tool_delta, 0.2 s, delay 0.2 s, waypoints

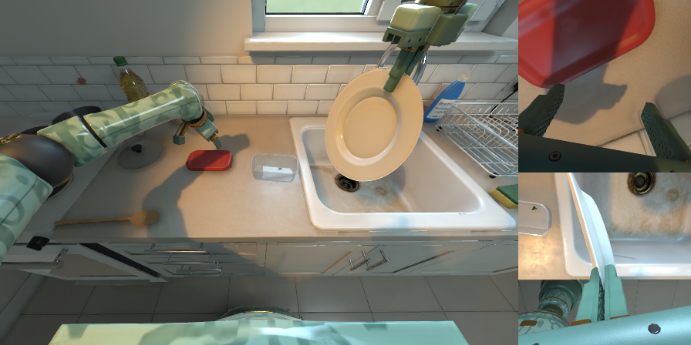R 282 153 377, 2 100 1, 97 -2 24, 3. L -184 397 515, 4 90 43, -74 -26 61, 87. Camera 1390, 0 76 65, 100 0 0

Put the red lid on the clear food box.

R478594555525504544497 L512488491522514545512
